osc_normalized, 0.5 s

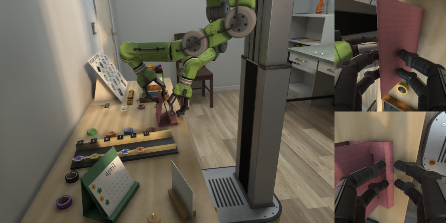R 298 -18 23, 35 2 -94, -93 -7 -35, 13, tips 19 -14 147, 18 15 146, -18 15 147, -18 -11 145. L 371 -7 113, -47 -3 -88, 88 6 -47, 21, tips 18 20 147, 18 -17 146, -18 -17 145, -18 20 147. Base. Camera 386 1067 503, -4 -92 -40, -100 7 -7

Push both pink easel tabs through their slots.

[0.043, 0.007, 0.005, 0.005, 0.024, -0.015, 0.80, 0.000, 0.000, 0.000, 0.000, 0.000, 0.000, 0.000, 0.000, 0.000, 0.000, -0.069, 0.025, -0.005, -0.002, -0.004, 0.000, 0.000, 0.000, 0.63, 0.000, 0.000, 0.000, 0.000, -0.033, 0.007, 0.000, -0.038, 0.015, 0.000, 0.000, 0.000, 0.000, 0.000, 0.000]
